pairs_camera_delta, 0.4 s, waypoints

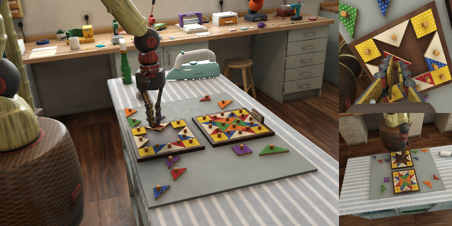R -51 23 1196, 7 91 40, 99 -1 -16, 8. Base. Camera 597, -7 -91 -42

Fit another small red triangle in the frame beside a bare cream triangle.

position x=-20 y=-5 z=+29 rotation rx=+0.6 ry=-5.1 rz=-1.9 grip=-8 | base forward=+0 left=+0 turn_left=+0.0
